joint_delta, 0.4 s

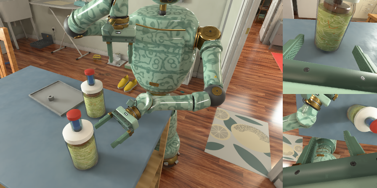R joints 113 16 -66 89 -149 160 172, 472 -61 309, 0 1 -100, 27 -96 0, 60. L joints 72 18 -86 91 -1 -51 -83, 645 -56 75, 85 -48 -22, -49 -87 -1, 110. Torso joints 250. Base. Camera 1023 205 594, -77 -25 -59, -33 94 3

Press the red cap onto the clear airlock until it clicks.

R500500500500500500500500 L488542505585518451498500 B500500500
